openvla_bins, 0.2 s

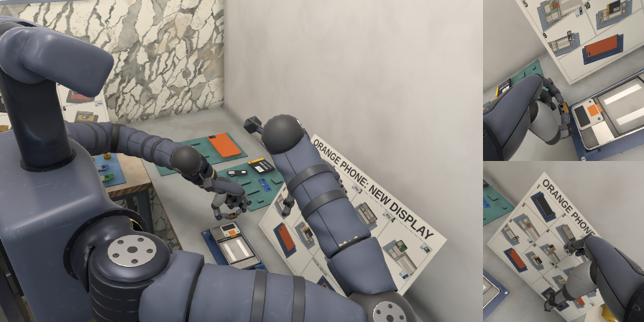R 137 82 824, -2 84 54, 78 -33 54, 96, tips 15 -12 123, 21 106 124, 4 106 125, -13 107 122, -28 104 102. L -25 154 1068, 5 90 43, -90 23 -37, 11, tips 18 -28 106, 18 -65 107, 6 -43 71, -10 -41 63, -22 -39 57. Base. Camera 749, 2 -84 -54

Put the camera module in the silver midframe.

128 128 128 128 128 128 255 128 128 128 128 128 128 128 128 128 128 128 128 128 128 128 106 141 111 129 130 130 24 128 128 128 128 128 128 128 128 128 128 128 128 128 128 128 128 128 128
